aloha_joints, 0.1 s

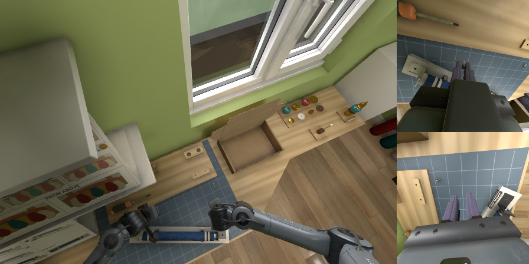R joints 7 33 -75 108 -25 -78 -21, 188 -93 106, 16 -7 -99, -85 -52 -10, 20. L joints -40 28 -19 115 -15 -56 72, 167 205 101, 14 -10 -98, 42 -89 16, 10. Torso joints 721. Base. Head 0 69. Camera 216 0 988, 36 0 -93, 0 -100 0
[-0.703, 0.491, -0.328, 2.005, -0.254, -0.986, 1.254, 0.10, 0.114, 0.584, -1.302, 1.883, -0.432, -1.358, -0.358, 0.21, 0.721, 0.000, 0.000, 0.000, 0.001, 1.200]

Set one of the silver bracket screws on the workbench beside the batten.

[-0.688, 0.486, -0.323, 1.969, -0.302, -1.085, 1.258, 0.00, 0.125, 0.558, -1.216, 1.847, -0.664, -1.298, -0.555, 0.21, 0.721, 0.000, 0.000, 0.000, -0.001, 1.199]
